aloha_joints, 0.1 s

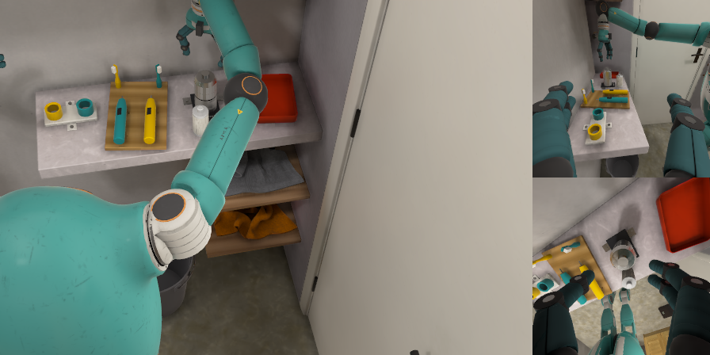R joints 100 49 -53 53 -99 106 -49, 626 -265 192, 2 2 -100, -27 -96 -2, 76, tips 0 -47 146, 12 46 146, -12 46 146. L joints 40 39 16 94 -62 88 -147, 481 208 215, 10 -99 -7, -99 -9 -6, 126, tips 0 75 145, 12 -74 147, -12 -74 147. Torso joints 455. Base. Camera -618 -319 1357, 60 -6 -80, -2 -100 6
[0.692, 0.674, 0.282, 1.647, -1.087, 1.534, -2.567, 1.00, 0.000, 0.075, 0.145, 0.012, -0.074, 0.147, -0.012, -0.074, 0.147, 1.744, 0.861, -0.928, 0.930, -1.721, 1.858, -0.862, 0.60, 0.000, -0.047, 0.146, 0.012, 0.046, 0.146, -0.012, 0.046, 0.146, 0.455, 0.000, 0.000, 0.000]

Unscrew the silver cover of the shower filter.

[0.692, 0.674, 0.283, 1.650, -1.087, 1.533, -2.565, 1.00, 0.000, 0.075, 0.145, 0.012, -0.074, 0.147, -0.012, -0.074, 0.147, 1.730, 0.839, -0.941, 0.896, -1.738, 1.843, -0.745, 0.60, 0.000, -0.047, 0.146, 0.012, 0.046, 0.147, -0.012, 0.046, 0.147, 0.454, 0.000, 0.000, 0.000]
